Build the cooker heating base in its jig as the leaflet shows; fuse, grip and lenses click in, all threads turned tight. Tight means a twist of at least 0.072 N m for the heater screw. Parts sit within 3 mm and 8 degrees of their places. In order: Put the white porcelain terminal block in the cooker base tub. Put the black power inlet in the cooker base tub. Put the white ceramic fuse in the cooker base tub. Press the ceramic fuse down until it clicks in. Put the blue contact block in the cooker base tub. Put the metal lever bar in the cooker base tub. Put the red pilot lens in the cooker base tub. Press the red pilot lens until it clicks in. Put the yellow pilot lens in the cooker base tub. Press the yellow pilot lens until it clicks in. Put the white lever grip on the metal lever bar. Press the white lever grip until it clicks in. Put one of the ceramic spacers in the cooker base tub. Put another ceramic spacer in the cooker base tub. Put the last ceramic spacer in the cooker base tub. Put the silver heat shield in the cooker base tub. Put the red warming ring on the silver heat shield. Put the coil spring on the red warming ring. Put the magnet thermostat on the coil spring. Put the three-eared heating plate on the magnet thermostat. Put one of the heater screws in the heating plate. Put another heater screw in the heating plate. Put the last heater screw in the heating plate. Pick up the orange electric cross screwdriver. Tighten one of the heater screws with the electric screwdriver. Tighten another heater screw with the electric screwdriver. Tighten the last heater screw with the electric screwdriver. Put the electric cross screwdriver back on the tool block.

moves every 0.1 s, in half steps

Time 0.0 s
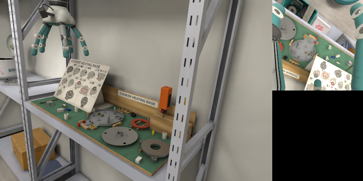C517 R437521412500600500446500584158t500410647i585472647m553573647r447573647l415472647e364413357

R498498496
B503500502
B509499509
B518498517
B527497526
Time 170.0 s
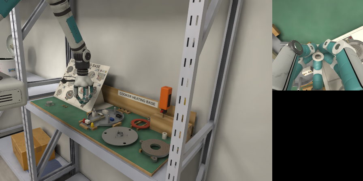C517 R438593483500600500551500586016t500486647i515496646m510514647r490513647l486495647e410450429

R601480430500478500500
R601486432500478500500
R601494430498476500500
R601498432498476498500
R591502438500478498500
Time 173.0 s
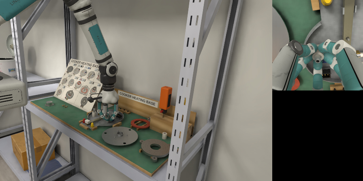C517 R476605457503600502520498598016t500486647i514496646m510514647r491514647l485495647e433456419

R500516498
R500508498
R500502498
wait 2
Rt500504498i494501497m494495496r505493495l507504496
Rt500501499i498500499m498498499r502497499l502501499
Rt500499500i501500500m500501500r500501500l499500500
hold
Rt500499500i501500500m500501500r500501500l499500500
Rm501501500r499501500
Rt500497500i503499500m502502500r498502500l497499500
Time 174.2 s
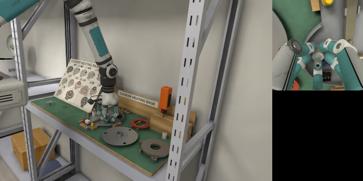C517 R476607457503600502520498598020t500484647i516495647m511515647r489515647l484495647e434457420

Rt500496500i503498500m503503500r497503500l496499500
Ri503499500m502502500r498502500
Rt500498500i501499500m500501500r500500499
Rm499499500l500500499
R500494498
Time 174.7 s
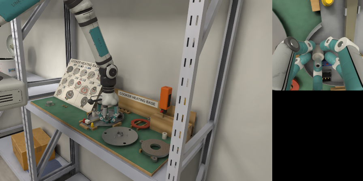C517 R476607457503600502520498598026t500480647i519494646m513517647r488517647l480494647e434457420

R500488498
R498478498
R498470498
R500464498
R500462498
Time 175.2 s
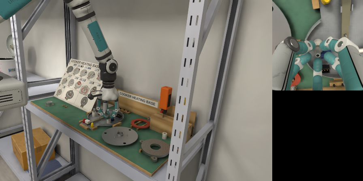C517 R476600457503600502520497598025t500480647i519494646m512517647r488517646l481494646e431453418

R500474498
hold
hold
hold
R521476477508516498500t500498500i502500500m501501500r499501500l499499500
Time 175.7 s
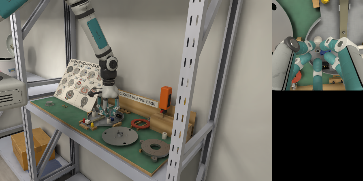C517 R476597457503600502521497598025t500480647i519494646m512517647r488517646l481494646e430452417

R546454456516532495500t500495500i505499500m503504500r497504500l495498500
R571456435522540493500t500492500i508497500m505507500r495506500l492497500
R587472424524542495500t500490499i510497500m506508499r494508500l490497500
R598486420524542497500t500489500i511496501m507509500r493509501l489497501
R602494420524542497500t500489500i511496500m507510500r493510500l489496500
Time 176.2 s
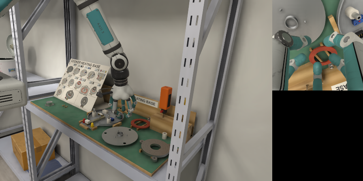C517 R498589439511597521555477580050t500466647i531490647m519526647r481526647l469490647e434447401

R603500424524542499500t500489500i511496500m507510500r493510500l489496500
R605504431526540499500t500489500i511496500m507510500r493510500l489496500
R609510441526540501500t500489500i512496500m507510500r493510500l488496500
R610518453526538503500t500489500i512497500m507509500r493510500l488497500
R607528479524534503500t500489500i512497500m507509500r493509500l488497500
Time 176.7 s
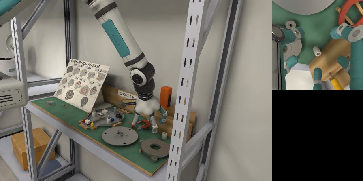C517 R528592423521590537580462547085t500449647i548484647m530541647r470541647l452485647e448456389

R598534502522530503500t500489500i511497500m507509500r493509500l489497500
R575532523516520503500t500491500i509497500m506508500r494508500l491497500
R549526532510512500500t500494500
R521514525m502503500
hold
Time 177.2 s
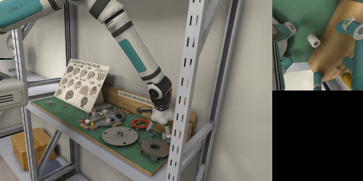C517 R543599428524587543586460532107t500438647i558481647m536550647r464550647l442481647e459470389

hold
hold
hold
hold
R496498502
R494496502
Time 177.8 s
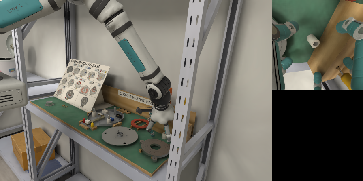C517 R543599428525587543586460532108t500438647i558481647m536550647r464550647l442481647e459470389

hold
hold
hold
Rt500524500i483505500m506508501r510486500l516505500
Rt500520504i487504502m512517497r508489502l509503504
Rt500519503i488504502m513518496r508490502l508502504
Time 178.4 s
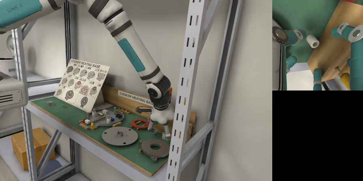C517 R543599428525587543586460532096t500457649i547485648m544560646r471540648l451484649e459470389

Rt500520500i488504501m513518494r507490501l509503502
Rt500524497i486504500m513518492r508489500l514504501
Ri486505499m511515492r509488499l515505499
Rt500509498i486505498m508512494r509488499l515505499
Ri489504498m506508495r507490498l515505497
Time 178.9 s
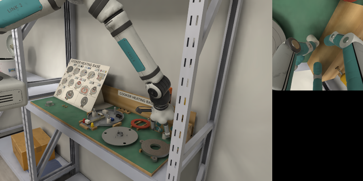C517 R543599428525587543586460532086t500482647i528491648m561584636r482525648l469490650e459470389

Ri493502499m504506497l515505497
Rm504506497l512504497
Rm504505497
Rm504505496
Rm503504497
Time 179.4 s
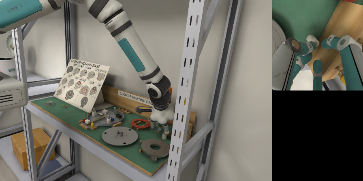C517 R543599428525587543586460532089t500482647i523493647m567592632r485520646l483494646e459470389

Rm503504497
hold
hold
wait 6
R498512502
R500528504
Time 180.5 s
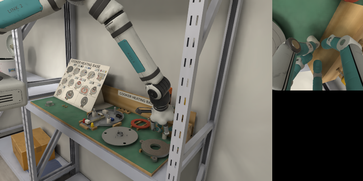C517 R543601429525587543586460532092t500482647i523493647m570595629r485520646l483494646e459471389

R500538506
R502538506
R502526504
R498516502
hold
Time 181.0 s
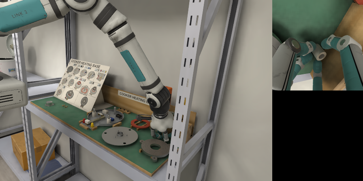C517 R544609430525587543586460532091t500482647i523493647m569595629r485520646l483494646e463477391

hold
R498498500t500499500
hold
Ri495501500r503496500
hold
Rt500499501i495502500r503496500
Ri495502500r503496500
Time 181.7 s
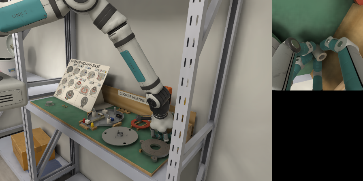C517 R544609430525587543586460532089t500482646i519494647m569595629r488517647l483494646e463477391

Ri495502500r503496500
Rt500498501i495501499r503496500
Ri496501499r503496500
Ri494502498r503496500
Rt500498500i493504497r504496499
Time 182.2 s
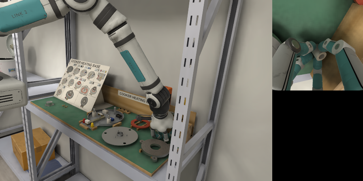C517 R544609430525587543586459532087t500481647i515494648m569595629r490514648l483494646e463477391

Rr505494497
Ri492506496r507492495
Rt500500499i492506495
hold
R498496498
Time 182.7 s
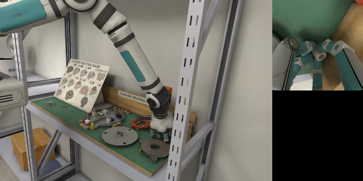C517 R544609430525587543586459532087t500481646i515495647m569595629r490513648l483494646e463477391

R496476496
R494450492
R491418488
R489394483
R487382485500498500500
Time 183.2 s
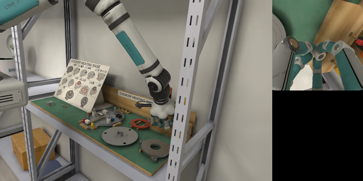C517 R542590427525586544586459532087t500481646i514495647m569595629r489513648l483494646e456466388

R484380489500496500500
R478380491498492502500
R470382491498490502500
R458386490498488502500
R446390490498486500500
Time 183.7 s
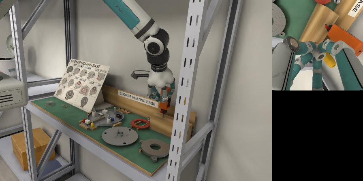C517 R534559424521587544583460539087t500481646i514495647m569595629r489513648l483495646e440448385

R434398491498484500500
R424406495496482502500
R416414500496478502500
R407424510498476502500
R401438524498472502500
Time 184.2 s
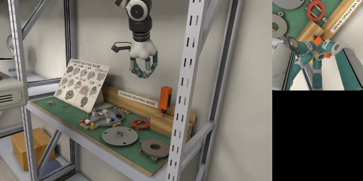C517 R512536425513589545574462555087t500481646i514495647m569595629r489513648l483495646e417434382

R398450538498468504500
R401466556498466504500
R409482572500466502500
R422502589502466502500
R436518597502466502500
